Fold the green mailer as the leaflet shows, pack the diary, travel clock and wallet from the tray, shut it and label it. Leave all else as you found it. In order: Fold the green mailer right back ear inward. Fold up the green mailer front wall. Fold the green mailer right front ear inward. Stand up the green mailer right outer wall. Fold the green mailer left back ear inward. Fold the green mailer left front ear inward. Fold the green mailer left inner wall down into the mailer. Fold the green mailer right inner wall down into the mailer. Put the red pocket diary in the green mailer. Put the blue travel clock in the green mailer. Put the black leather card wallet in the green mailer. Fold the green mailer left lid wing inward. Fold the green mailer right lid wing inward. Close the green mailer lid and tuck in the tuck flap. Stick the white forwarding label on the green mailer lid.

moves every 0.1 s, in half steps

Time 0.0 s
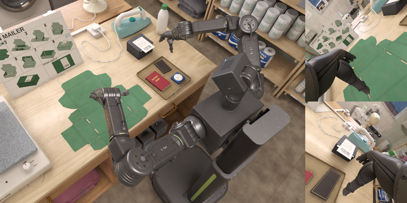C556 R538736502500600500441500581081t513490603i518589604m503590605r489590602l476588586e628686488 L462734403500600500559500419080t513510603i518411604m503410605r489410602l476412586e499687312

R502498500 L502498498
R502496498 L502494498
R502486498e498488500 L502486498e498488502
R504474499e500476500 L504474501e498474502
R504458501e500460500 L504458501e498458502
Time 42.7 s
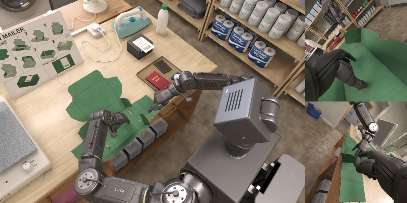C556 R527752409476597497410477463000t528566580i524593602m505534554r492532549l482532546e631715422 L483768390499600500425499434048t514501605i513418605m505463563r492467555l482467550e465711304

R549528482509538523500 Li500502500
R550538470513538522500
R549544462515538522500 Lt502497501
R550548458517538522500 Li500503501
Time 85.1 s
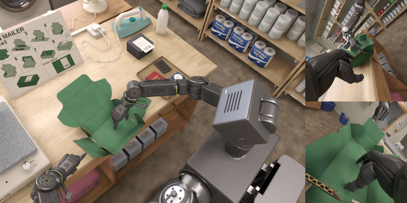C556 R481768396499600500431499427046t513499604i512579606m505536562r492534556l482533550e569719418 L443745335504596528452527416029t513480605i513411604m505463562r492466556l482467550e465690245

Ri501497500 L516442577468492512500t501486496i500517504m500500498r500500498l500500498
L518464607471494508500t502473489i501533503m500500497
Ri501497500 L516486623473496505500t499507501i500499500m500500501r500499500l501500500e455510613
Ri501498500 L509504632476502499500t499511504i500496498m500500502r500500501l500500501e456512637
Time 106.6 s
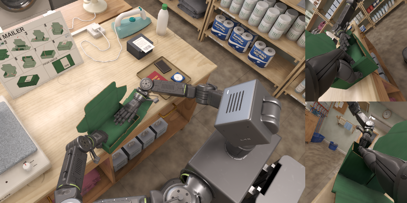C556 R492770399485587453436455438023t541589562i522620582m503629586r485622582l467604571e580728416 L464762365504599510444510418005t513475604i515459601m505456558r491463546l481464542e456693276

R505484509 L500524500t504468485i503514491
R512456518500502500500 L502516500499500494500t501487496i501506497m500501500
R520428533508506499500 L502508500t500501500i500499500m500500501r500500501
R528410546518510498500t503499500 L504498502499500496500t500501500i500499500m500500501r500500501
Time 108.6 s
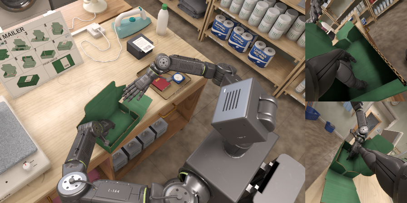C556 R503741418482597484425476439024t546587562i522620582m503629586r485622582l467604571e600710431 L468768381500600501450501414043t513499604i512424606m505463562r492466555l482468550e456694295

hold
Li501499500
Lt501498501
hold
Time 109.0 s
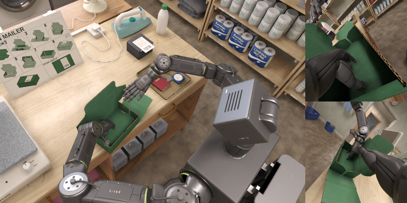C556 R503741418482597484425476439024t546587562i522620582m503629586r485622582l467604571e600711431 L468768381500600501450501414043t512499604i512424605m505463562r492466555l482468550e456694295

hold
Lt500497501
R496498499 Li501498500
hold
Lt500496501
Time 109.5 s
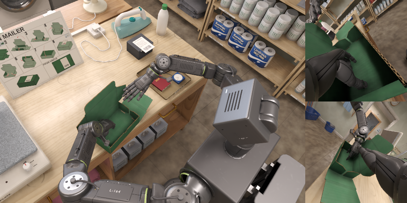C556 R503741418482597484425476439024t546587562i522620582m503629586r485622582l467604571e599711431 L468768382500600501450500413043t513499605i513424605m505463562r492466555l482468550e456694295

Lt500496500
hold
Li500503500
Lt500490500i500510500m500500498r500500498l500499498
Rt503498501i500499501m500499501l500501499 Lt500487500i500513500m500500497l501500498
Rt516484510i497493508m500481514r500493507l499500500 Lt500486500r500500498l501500498
Rt518460525i493482516m500442519r502460519l502482514 Lt501485501m500500497r500500498l501500498
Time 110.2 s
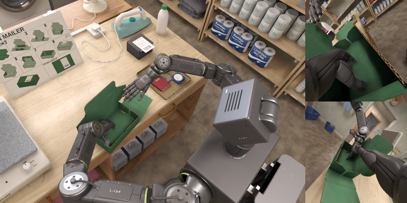C556 R503740418482597484425476439025t556580567i521617586m503618595r485617586l466604571e599711431 L468768382500600501450501414041t512498604i512426605m505463559r492466553l483467548e456694295

Rt500436537i492478517m501416492r505424504l509447514 Lr500500498
Rt464423533i494476514m502431466r506424471l515432489
Rt451439519i497484508m503465459r505453458l512450467 Lm500500497r500500498l500500498
Rt465465505r502486470l510480469
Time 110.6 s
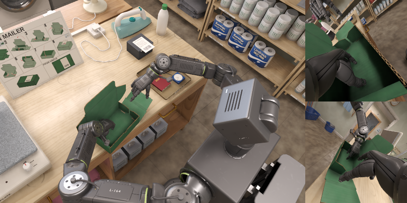C556 R503741418482597484425476439051t525501606i513591603m505538567r492534564l480534560e599711431 L468768382500600500450500414033t513493605i512432605m505463556r492466551l483467546e456694296

Rt483483497m500498492
Rt492492498r500500495l502500495 Li501505500m501500498r500500498l500499498
R491502505498506504500t494505500i499495502l501500496 Lt500495500i500501501m501500498
R480504516494520511500t496513501i499489502l500500497 Lt500498500i500499501m500499498r500499498
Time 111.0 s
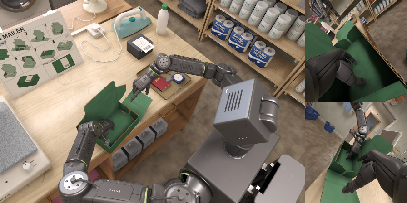C556 R503741418481597484424475440054t513494604i512586605m505536563r492534556l483533551e599711431 L468768382500600500450500414032t513492605i513432606m506463554r492466549l482466544e456694296

R469506524492532517500t499515501i500489501r500500499 Lt500499500i500497500m500499500l500499500
R462506531489540521500t499511500i500488500 L501522494t500501500i500496500m500500502r500499501l500500501
R457506533489540521500t500509500i500490500 Lt500502500i500495500m500501503r500500502l500500502
R457506533489540521500t500505500i500491500 Lt500503500m500501504r500501503l500501503
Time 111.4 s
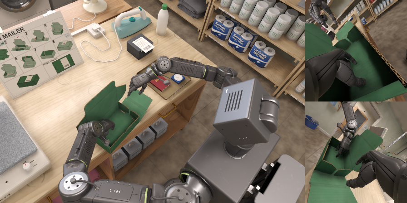C556 R496741423467593484417464458032t512509605i512571606m505536563r492534556l482533550e601714429 L468768382500600501450501414032t513492605i512432606m506463556r492465550l482466545e456694295

R455506533491534519500t500504500i500496500 Li500494500r500501503
R453506534494526513500t500498500i500500499 Lt500504500m500500503l500501502
R449506536t501509499i501491499m500500499r500500499l500500499 Lr500500502
R447504537499508504500t502522496i503477496m500500497r500500497l500500498 Li500493500m500500502l501500501
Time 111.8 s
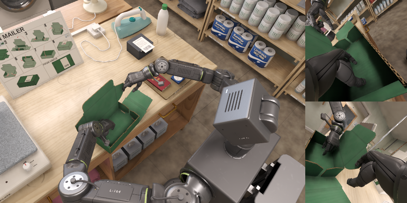C556 R489742428459590485415456471023t513514605i513564605m505536562r492534555l482533550e598717428 L468768382500600501450501414032t513493605i512432605m506463559r492466553l482467547e456694295

R472500527t503535489i504467490l501500498 Ll501500501
R520494503t499493500i499507501m500500501r500500501l500500501e524492505 Lr500500501
R563488484502500500500r500500502e569486509 Lm500500501l500500501
R588486473502496498500i497522504e591482510
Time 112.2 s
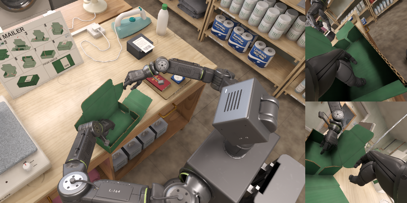C556 R491741429458590487415456471019t513517604i513562605m505536562r492534555l482533550e599716428 L468768382500600501450501414032t513492605i513431605m506463560r492466554l482467548e456694295

R586488475506488497500e580480508 Lt500505500
R569488483511480493500i500502500
R549490492517470490500 Lr500500501
R534492498520464488500
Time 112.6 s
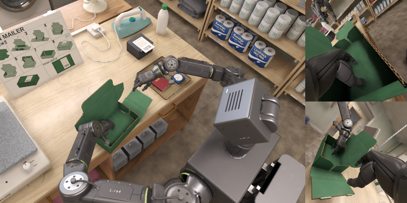C556 R503739427462592488417461459027t512512604i513566605m505536562r492534555l482533550e609713429 L468768382500600501450501414032t512492604i512431605m506463561r492466554l482467549e456694295

R528492502522460487500
R524492503524460487500 Lm500500501
R526494505524460487500
R527498508524462489500
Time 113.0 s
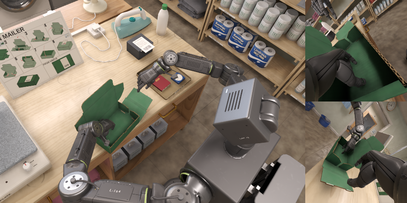C556 R507738428471595493426473438027t512511604i513566605m505536562r492534555l482533550e607710431 L468768382500600501450501414032t513492604i512431605m506463561r492466555l482467549e456694295

R536510517523466497500t501501500i500499500
R549532528519474507500
R563554540514480518500t500501500
R576576550509486525500
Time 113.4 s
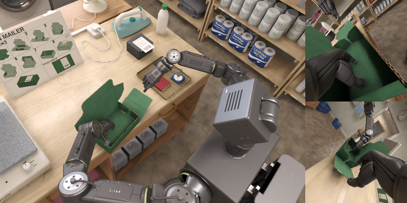C556 R515743432467594498437477425026t513512604i513566605m505536562r492534555l482533550e610709431 L468768382500600501450501414032t513492604i513431605m506463562r492466555l482467549e456694295

R569572547507492525500
R546550532504496517500
R522524515
hold
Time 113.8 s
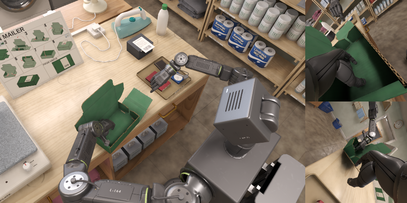C556 R522751438458591499442473423026t513513604i513566605m505536562r492534555l482533550e619712428 L468768382500600501450501414032t513493604i512432605m506463562r492466555l482467549e456694295

hold
hold
R493532491507498511500
R486560482512496520500e504530482
R477570473511496522500
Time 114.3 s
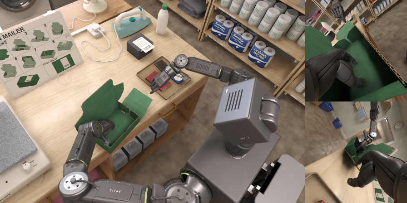C556 R522755437455589501444472422026t513513604i513566605m505536562r492534555l482533550e619714427 L468768382500600501450501414032t513493604i512432605m506463562r492466555l482467549e456694295

R470552466504498515500
R464518463495496507500
R459488456488494502500i499507500
R452460451478494497500i499510501
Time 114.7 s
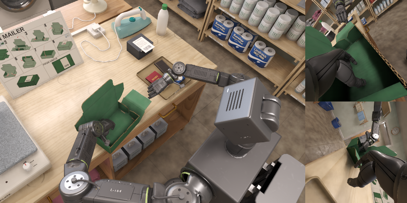C556 R517760432448586499448468421023t513513604i513560605m505536562r492534555l482533550e617719425 L468768382500600501450501414033t512494604i512433605m506463562r492466555l482467549e456694295

R450442447471494490500
R449436443464496485500i500502500
R447442439460496481500
R447454439462498481500i500499500
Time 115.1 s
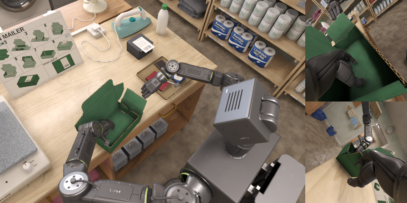C556 R510751422454587483447458426026t513513604i512567605m505536562r492534555l482533550e609719426 L468768382500600501450501414032t513493604i513432605m506463562r492466555l482467549e456694295

R449468441464498481500e441500502
R452480447472498484500i500499500
R454488450477498489500
R454496454487500492500
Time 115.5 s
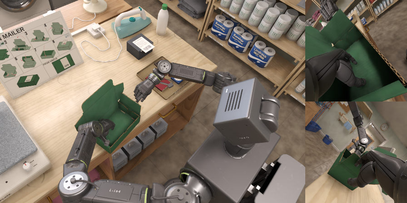C556 R502746413462587467444451433025t512513604i513565605m505536562r492534555l482533550e600719426 L468768382500600501450501414032t513493604i513432605m506463562r492466555l482467549e456694295

R453502456
R457514458503502494500i500502500
R461522461507500493500
R470530470512500487500i500505501
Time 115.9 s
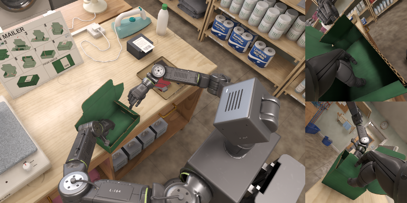C556 R496748407465587466442452434024t512513604i513562605m505536562r492534555l482533550e594720425 L468768382500600501450501414032t513493604i513432605m506463562r492466555l482467549e456694295

R477532479516498482500
R482532486519498476500i499506501
R485530488522498473500
R489526491526498471500
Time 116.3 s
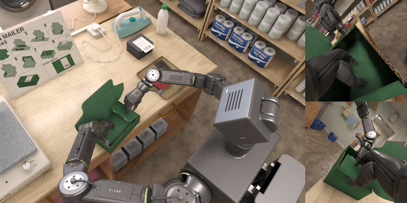C556 R493753404476593474438464430026t512513604i512567606m505536562r492534555l482533550e589719425 L468768382500600501450501414032t513493604i512432605m506463562r492466555l482467549e456694295

R491520491530498470500e460464513
R491516493534500468500
R493514493537500466500t501506500i501495499
R493514493539500467500t501514498i502487498m500500498r500500498l501500498
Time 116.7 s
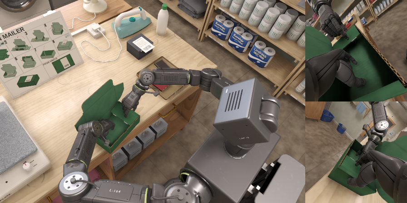C556 R492756403492599491435488425026t513513604i512568606m505536562r492534555l482533550e582713427 L468768382500600501450501414032t513493604i512431605m506463562r492466555l482467549e456694295

R493516493538500469500t501521496i502480496m500500497
R495518495536500468500t501516497i501486497r500500497
R495518493534500472500t501510499i500496500m500500497l501500498
R495514495525500479500t501506500i500503501m500500497r500500498
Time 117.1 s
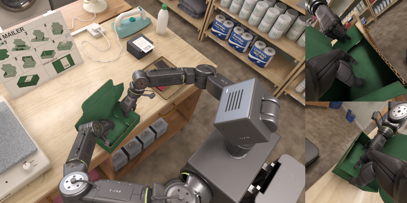C556 R492758403509599511435514426017t512516604i513555604m505536559r492534553l483533548e574708426 L468768382500600501450501414032t512493604i512432605m506463562r492466555l482467549e456694295

Rt501504500i500507502r500500498l500500498
Rt500503500i499507501m500500497r500500498l500500498
Rt500502500i500506501m500501499r500501498l500501499
Rt500501500i500504500r500501500l500501500
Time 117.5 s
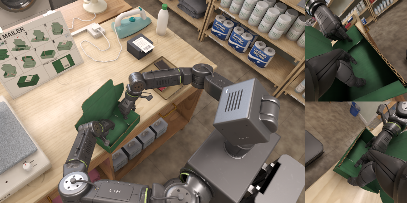C556 R492759403514597517436522427023t513514605i513563605m505537556r492534550l482533546e571707425 L468768382500600501450501414032t513493604i512432605m506463562r492466555l482467549e456694295

Ri500503500m500500502
Ri500502500m500500503r500500502l500500502
Rt500501500i500502500
Rm500500502r500500502
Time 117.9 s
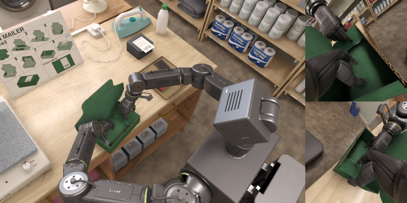C556 R492759403514597517436522427025t513513605i513565605m505537558r492534552l482534547e571707425 L468768382500600501450501414032t513492604i512431605m506463562r492466555l482467549e456694295

R498506500502500498500t500505499i500497500
R500512502507500493500t500508499i500495500m500500499r500500499l500500499e488488498
R500518502511500489500t500509499i500493500m500500497r500500498l500500498e480482497
R499522504512498487500i500493499e476478497
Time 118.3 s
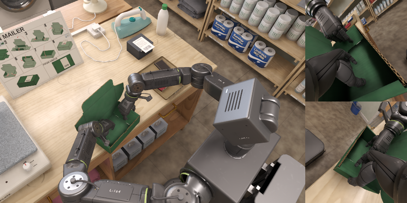C556 R492760403517597520436526428023t512515604i513564605m505537558r492534552l482534547e570706425 L468768382500600501450501414032t513492604i512431605m506463562r492466555l482467549e456694295

R499522504514498488500t501509499i501493499m500500497r499500498l500500498e474480495
R499522504514498488500t501510499r499500498l500501498e476480495
R499520504511500489500i500498500e479488493
Re486490496
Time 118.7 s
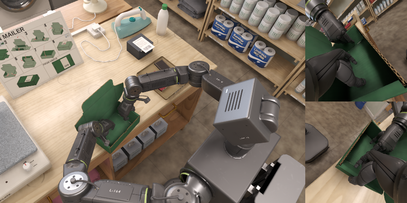C556 R493763404523594527439535429017t513518604i514558604m505537555r491534549l482534544e566703425 L468768382500600501450501414032t513492604i512431605m506463562r492466555l482467549e456694295

R500510500504500497500t500507499m500501499r500501499
hold
hold
hold
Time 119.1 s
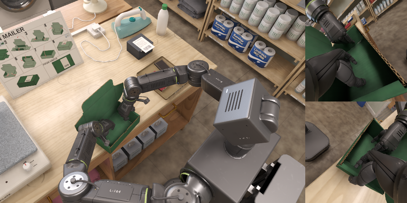C556 R493763405524593528439537430017t512519604i513558605m505538554r491535549l482535544e565702425 L468768382500600501450501414032t513493604i512431605m506463562r492466555l482467549e456694295

R500504500498500500500t501510498i500496499
R500504500496500501500t502523493i502484495m500499501
R502502502t504534486i504471488
R502502502496500503500t504536483i505469485m500500499r500501499
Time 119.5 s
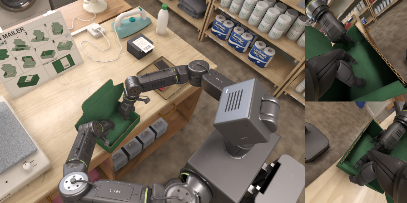C556 R493763405523594527439535429011t513523603i514557604m505537555r491535549l482535544e566702425 L468768382500600501450501414032t513493604i512431605m506463562r492466555l482467549e456694295

R502502502496500503500t504536483i505466483l500500499
R502500500493500505500t504535483i504469484
R500498500491500507500t505534483i503480489m500500499r500500499
R500496500489500509500t506536480i503482491
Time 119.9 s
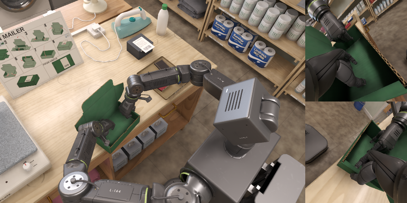C556 R494763406520595523438531428001t512528603i515544601m505538553r491536547l481535543e568703426 L468768382500600501450501414032t513493604i512432605m506463562r492466555l482467549e456694295

R500496500487500510500
R500496500484500512500l500501500
R502496500482500514500
R502494502482500516500
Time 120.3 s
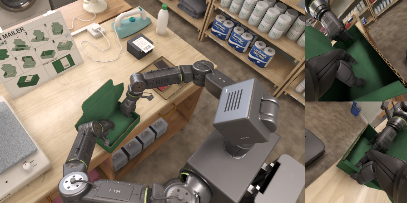C556 R494763406514598516436521426001t512527603i514543602m505540554r491536547l481535543e572704427 L468768382500600501450501414032t513493604i513431605m506463562r492466555l482467549e456694295

R502494502479500520500
R502494502477500521500t507537478m500499499
R500494500475500523500m500499499
R500494500473500523500i504484490m500498500
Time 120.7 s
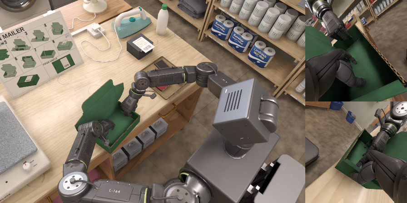C556 R494762405504600505435506424003t512526603i515542602m505542556r491536547l481535543e577707428 L468768382500600501450501414032t513492604i513431605m506463562r492466555l482467549e456694295

R500496500473502523500t506537479i503484490m500498500
R500500500475502523500t506536480i503485491m500498500
R498508498480502518500t507537479m500498500
R498518498
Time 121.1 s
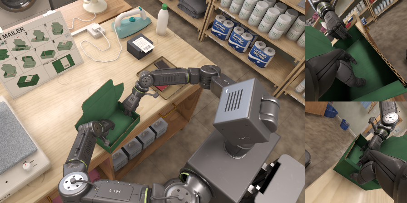C556 R493762405493600494435491424005t512525604i515541601m505544558r491536547l481535543e582711428 L468768382500600501450501414032t512493604i512431605m506463562r492466555l482467549e456694295

R499528496i503486492
R497536496
R497536496t505537480i504481487
hold
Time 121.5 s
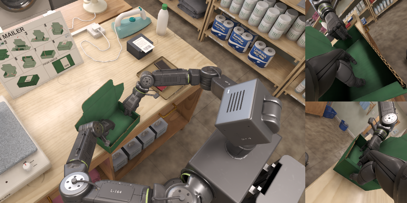C556 R493762405492599493435489425005t512524604i515540601m505544558r491536547l481535543e582712427 L468768381499600501450501413033t511493604i512431605m506463562r492466555l482467549e457694296

R498534498i504482487
R498534498494500499500
hold
hold
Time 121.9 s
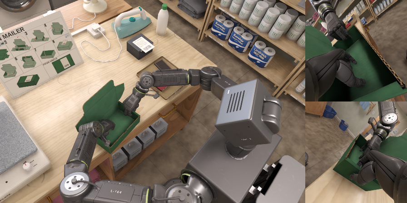C556 R493762405491599493435489425005t512524604i515539600m505543557r491536546l481536543e582712427 L468768381499600501450501413033t511492604i512430605m506463562r492466555l482467549e457694296

hold
R498524498t503522493i502491495m500499500 L501486496t502506500i501493500
R498516498t500501500i500500501m500500501 L503450494t502511500i501488500l500500501
R498508498496500498500t500499500i500501500 L509418493500502500500t501515499i501484499m500500501r500500501
